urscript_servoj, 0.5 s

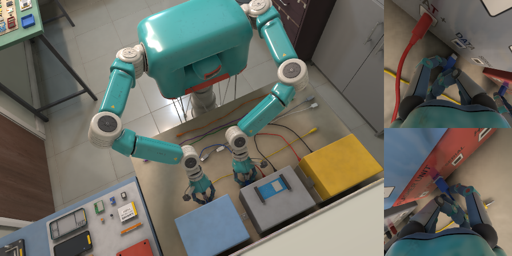R joints 95 51 -108 101 54 -49 -91, 578 -203 33, 57 1 -82, -82 -3 -57, 0, tips 0 24 80, 13 0 123, 0 -5 97, -13 0 124. L joints 91 15 -95 75 56 -63 -90, 570 -26 11, 58 -4 -82, 81 -5 58, 0, tips 0 -24 80, 12 0 122, 0 5 97, -13 0 122. Torso joints 423. Base. Camera 774 -205 1021, -46 6 -89, 36 92 -13
servoj([1.6561, 0.8869, -1.8894, 1.7674, 0.9459, -0.8555, -1.5902]) # right
rq_move(255) # right
set_thumb([0.000, 0.024, 0.080]) # right
set_index([0.013, 0.000, 0.123]) # right
set_middle([0.000, -0.005, 0.097]) # right
set_ring([-0.013, 0.000, 0.124]) # right
servoj([1.5867, 0.2632, -1.6548, 1.3116, 0.9746, -1.0958, -1.5751]) # left
rq_move(255) # left
set_thumb([0.000, -0.024, 0.080]) # left
set_index([0.012, 0.000, 0.122]) # left
set_middle([0.000, 0.005, 0.097]) # left
set_ring([-0.013, 0.000, 0.122]) # left
set_torso([0.423])
set_base([0.000, 0.000, 0.0000])

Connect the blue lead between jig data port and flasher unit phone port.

set_thumb([0.000, 0.024, 0.085]) # right
set_middle([0.000, -0.012, 0.085]) # right
servoj([1.6122, 0.2858, -1.6360, 1.3454, 1.0011, -1.1221, -1.5831]) # left
set_thumb([0.000, -0.024, 0.085]) # left
set_index([-0.003, 0.000, 0.113]) # left
set_middle([0.000, 0.012, 0.085]) # left
set_ring([0.002, 0.000, 0.114]) # left
set_base([0.000, 0.000, 0.0005])
